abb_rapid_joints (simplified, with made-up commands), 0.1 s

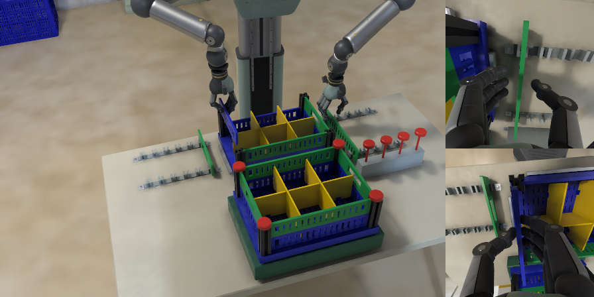R joints 98 50 -111 115 -71 0 55, 463 -234 222, -1 7 -100, -15 99 7, 2, tips 0 -12 144, 23 7 146, 0 7 146, -23 7 146. L joints 84 44 -122 116 -58 -19 76, 390 223 87, 0 0 -100, -15 99 0, 38, tips 0 29 145, 23 -28 146, 0 -27 146, -23 -27 146. Torso joints 876. Base. Camera 1978 -348 1314, -76 5 -65, 11 99 -6
T_ROB_R: MoveAbsJ [97.7,50.0,-111.3,114.8,-70.7,0.0,54.8], v10, fine, tool0;
T_ROB_R: g_MoveTo 1.7;
T_ROB_R: Set_thumb [0.0,-12.0,143.9];
T_ROB_R: Set_index [23.0,7.2,146.4];
T_ROB_R: Set_middle [0.0,7.4,146.1];
T_ROB_R: Set_ring [-23.0,7.4,146.3];
T_ROB_L: MoveAbsJ [83.7,44.3,-122.1,115.6,-57.7,-19.4,75.7], v10, fine, tool0;
T_ROB_L: g_MoveTo 38.5;
T_ROB_L: Set_thumb [0.0,29.1,144.6];
T_ROB_L: Set_index [23.0,-27.5,146.3];
T_ROB_L: Set_middle [0.0,-27.1,146.4];
T_ROB_L: Set_ring [-23.0,-27.4,146.1];
Set_torso [876.2];
Set_base [0.0,0.0,0.0];

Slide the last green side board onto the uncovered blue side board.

T_ROB_R: MoveAbsJ [97.3,49.9,-111.1,114.4,-70.3,0.2,55.1], v20, fine, tool0;
T_ROB_R: g_MoveTo 0.0;
T_ROB_R: Set_thumb [0.0,15.5,126.7];
T_ROB_R: Set_index [23.0,-9.6,138.4];
T_ROB_R: Set_middle [0.0,-8.6,138.1];
T_ROB_R: Set_ring [-23.0,-8.2,138.8];
T_ROB_L: MoveAbsJ [83.6,43.8,-121.8,113.2,-57.4,-18.0,74.1], v100, fine, tool0;
T_ROB_L: g_MoveTo 34.7;
T_ROB_L: Set_thumb [0.0,26.1,144.6];
T_ROB_L: Set_index [23.0,-24.5,146.3];
T_ROB_L: Set_middle [0.0,-24.1,146.4];
T_ROB_L: Set_ring [-23.0,-24.4,146.1];
Set_base [-0.1,0.0,0.0];
